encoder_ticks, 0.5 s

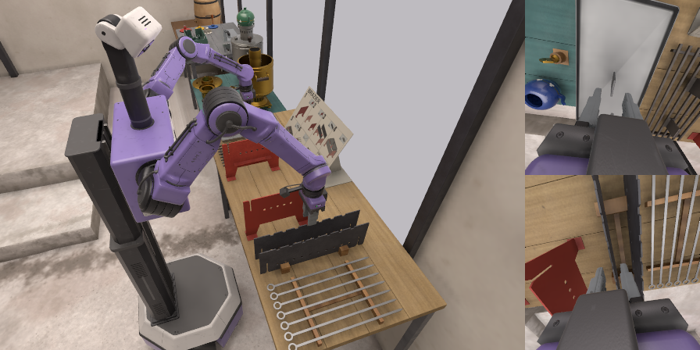R joints 145 2 -2 105 11 -46 10, 499 -263 163, 0 0 -100, 0 -100 0, 29. L joints 131 49 2 74 -23 -63 2, 503 551 104, 0 0 -100, -2 -100 0, 40. Torso joints 734. Base. Camera 163 -889 991, 20 71 -67, 95 -30 -3
3695,2066,2030,3242,2177,1524,2165,29,3538,2609,2068,2888,1784,1333,2073,40,734,0,0,2048

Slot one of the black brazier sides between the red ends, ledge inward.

3632,2067,2031,3231,2162,1585,2147,29,3537,2608,2069,2887,1784,1332,2073,40,734,0,0,2048
